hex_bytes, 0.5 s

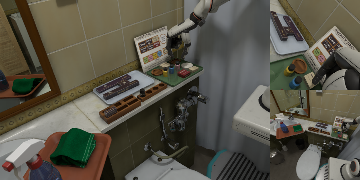R 169 485 1028, -2 100 2, -93 -3 36, 19, tips 21 38 177, 21 95 179, 9 61 105, -14 57 94, -30 55 85. Base. Camera 577, -6 55 83, 99 12 0

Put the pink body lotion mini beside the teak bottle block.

7E47F188D83F84B814DDE800800800800800800800800800800800800800800800800800800
